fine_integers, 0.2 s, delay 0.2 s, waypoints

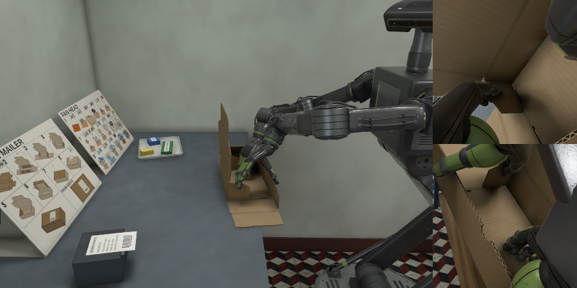R 515 -81 22, -14 0 -99, 75 66 -10, 79, tips 16 -1 124, 21 93 126, 5 93 124, -13 89 122, -27 89 109. L 522 89 59, -11 43 -90, -98 -19 3, 96, tips 15 19 120, 23 -112 120, 2 -113 122, -12 -113 118, -28 -110 98. Base. Camera 610 1115 605, 5 -93 -36, -100 -4 -2
51472,-8052,2196,-12518,-27441,855,7939,1635,-126,12438,2066,9281,12588,452,9345,12389,-1253,8916,12182,-2669,8949,10905,52172,8902,5851,-21746,18057,5301,9600,1452,1873,11988,2250,-11225,12049,212,-11299,12188,-1248,-11258,11836,-2799,-10984,9848,0,0,0

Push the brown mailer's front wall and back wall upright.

51029,-8420,2291,-12374,-27183,1292,6638,1541,1309,12513,2066,8681,12588,451,8990,12498,-1257,8895,12182,-2715,9088,10845,52177,8903,5439,-21746,18171,5539,9600,1469,1852,11998,1694,-10723,12223,1075,-11332,12164,-1237,-11196,11844,-2873,-11077,9786,43,-4,-1
